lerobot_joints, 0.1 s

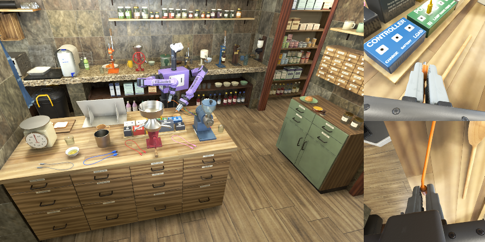R joints 113 54 78 132 60 126 136, 348 -198 129, -7 -25 -97, 96 -26 0, 11. L joints 119 -1 47 86 26 -13 102, 523 -184 95, 19 -78 -60, -97 -24 0, 11. Torso joints 759. Base. Camera 2202 -1029 1128, -75 40 -53, 46 89 1
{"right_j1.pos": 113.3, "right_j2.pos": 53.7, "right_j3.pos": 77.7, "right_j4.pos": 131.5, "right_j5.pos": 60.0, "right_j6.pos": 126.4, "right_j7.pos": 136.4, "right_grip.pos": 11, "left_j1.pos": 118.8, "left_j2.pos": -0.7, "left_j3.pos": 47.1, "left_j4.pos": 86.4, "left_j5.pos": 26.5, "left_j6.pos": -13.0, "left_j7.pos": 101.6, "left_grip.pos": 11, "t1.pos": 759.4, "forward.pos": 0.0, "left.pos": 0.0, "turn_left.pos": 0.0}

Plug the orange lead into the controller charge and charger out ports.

{"right_j1.pos": 117.1, "right_j2.pos": 63.7, "right_j3.pos": 75.6, "right_j4.pos": 136.8, "right_j5.pos": 58.7, "right_j6.pos": 129.5, "right_j7.pos": 133.5, "right_grip.pos": 0, "left_j1.pos": 124.1, "left_j2.pos": -7.6, "left_j3.pos": 46.8, "left_j4.pos": 85.3, "left_j5.pos": 29.3, "left_j6.pos": -14.6, "left_j7.pos": 107.2, "left_grip.pos": 0, "t1.pos": 759.4, "forward.pos": 0.1, "left.pos": 0.0, "turn_left.pos": 0.0}
